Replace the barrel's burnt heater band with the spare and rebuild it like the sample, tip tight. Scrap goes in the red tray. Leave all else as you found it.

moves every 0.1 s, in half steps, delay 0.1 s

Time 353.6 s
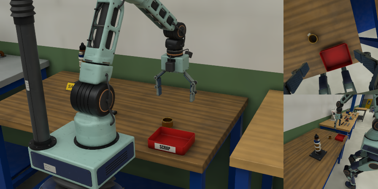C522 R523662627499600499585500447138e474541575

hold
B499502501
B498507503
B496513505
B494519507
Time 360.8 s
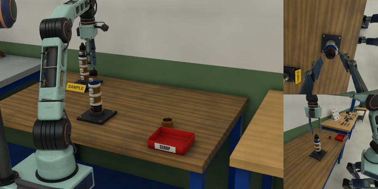C522 R434640685500600500489500401058e417581599

R502530500
R502532502
R502528502498500500500
R502522502
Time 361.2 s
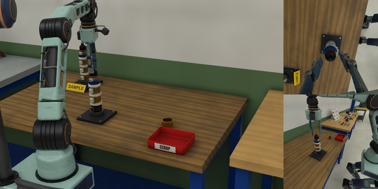C522 R434645685500600500490500401058e417582600

R500514500
hold
R500500500
hold
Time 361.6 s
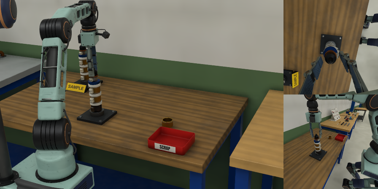C522 R434648685500600499489499401058e417582600

R500500500500500500460
R500500500500500500460
R500500500500500500460
R500500500500500500460
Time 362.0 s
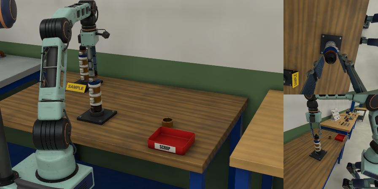C522 R435648685500600499489499401035e417582600

R500500500500500500465
hold
hold
hold
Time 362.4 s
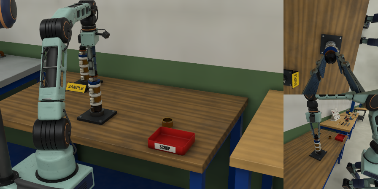C522 R435648685500600499490499401033e417582600

R500500500500488500500
R500500500500466500500
R500500500500436500500
R500500500500410500500
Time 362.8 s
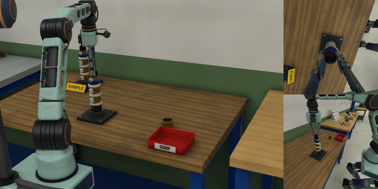C522 R435648685500600499514499401033e418581599

R500500500500394500500
R500500500500392500500
R500500500500390500500
R500500500500390500500
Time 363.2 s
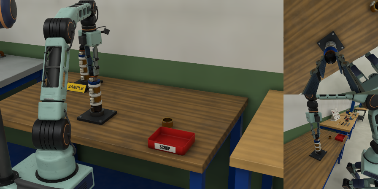C522 R435648685500600499581500442033e421581599

R500500500498392500500
R500500500498392500500
R500500500500392500500
R500500500500390500500
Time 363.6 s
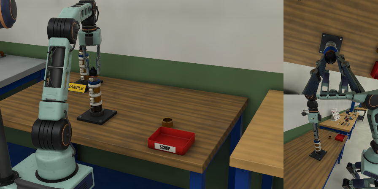C522 R435648685499600499598501520033e424581598

R500500500500392500500
R500500500500390500500
R500500500500392500500
R498500500500390500500
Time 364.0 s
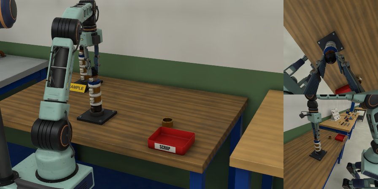C522 R435648685499600499552501585033e427582598

R498500500500392500500
R498500500500390500500
R498500500500390500500
R498500500500390500500
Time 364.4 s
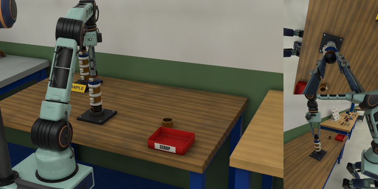C522 R435648685499600499473501596033e430582598

R498500500500390500500
R498500500500388500500
R498500500500414500500
R498500500500458500500
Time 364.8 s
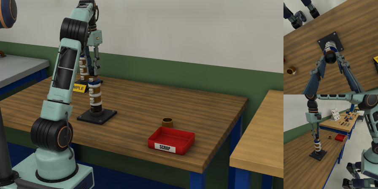C522 R435647685499600499415500552033e434583598

hold
hold
R498500500500506500511
R498500500500520500500
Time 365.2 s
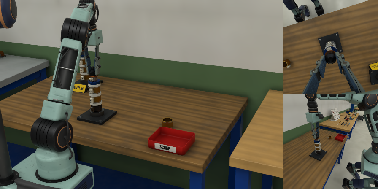C522 R435647685499600499413500549034e434583598

R500500500500556500500
R502500500500592500500
R500500500500608500500
R500500500500612500500
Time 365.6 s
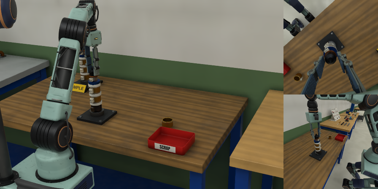C522 R434648685499600499454500589044e431583598

R502500500500612500500
R502500500500612500500
R500500500500610500500
R500500500500612500500
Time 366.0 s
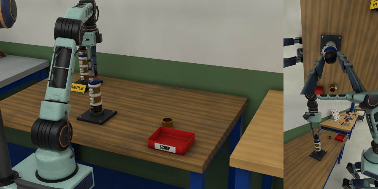C522 R435648685499600499536501593044e428582598

R500500500500610500500
R500500500500610500500
R500500500500612500500
R500500500500612500500
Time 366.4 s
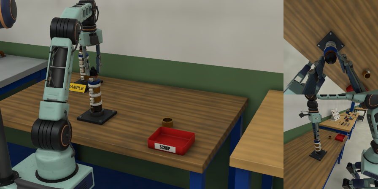C522 R435648685499600500593501536044e424581598

R500500500500610500500
R500500500500612500500
R500500500500612500500
R500500500500610500500
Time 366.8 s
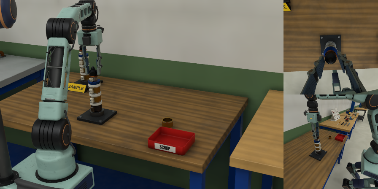C522 R435648685500600499589500454044e421581599

R500500500500610500500
R500500500500612500500
R500500500500612500500
R500500500500612500500
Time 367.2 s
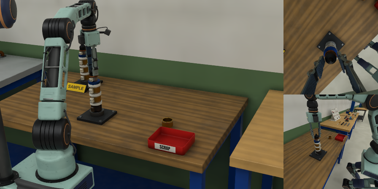C522 R434648685500600499526499404044e418582599

R500500500500612500500
R500500500500610500500
R500500500500612500500
R500500500500610500500
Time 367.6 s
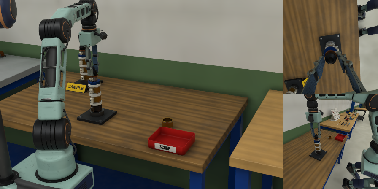C522 R434648685499600499445499416044e415582600

R500500500500610500500
R500500500500604500500
R500500498500564500500
R500500498500522498485
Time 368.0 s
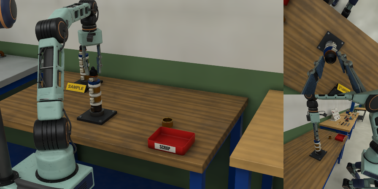C522 R434648685499600499405499470044e413582601

R500500500500498500500
R500500502500480500500
R500500500500444500500
R500500500500408500500
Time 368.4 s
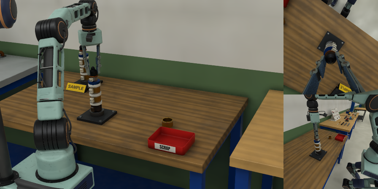C522 R435648685500600499411499454033e413582601

R500500500500392500494
R500500500500390500500
R500500500500388500500
R500500500500388500500
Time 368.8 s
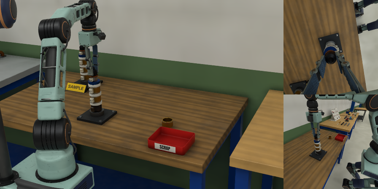C522 R435647685500600499474499403033e417582600

R500500500500390500500
R500500500500388500500
R500500500500386500500
R500500500500388500500
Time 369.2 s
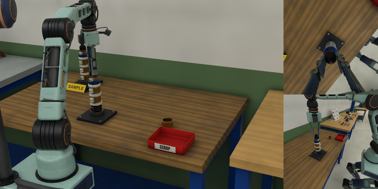C522 R435647685500600499555500416033e420581599

R500500500500390500500
R500500500500390500500
R500500500498388500500
R500500500498390500500
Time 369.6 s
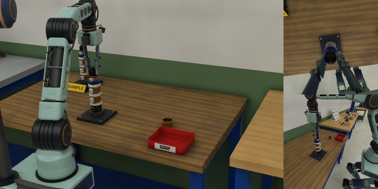C522 R435647685500600499599500484033e423581599

R500500500500388500500
R500500500500388500500
R500500500500388500500
R500500500500388500500
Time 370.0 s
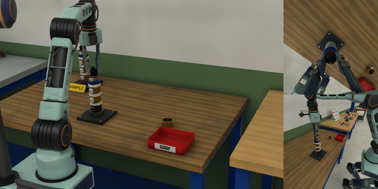C522 R435647685500600499578501563033e426582598

R500500500500388500500
R500500500500388500500
R500500500500388500500
R500500500500388500500
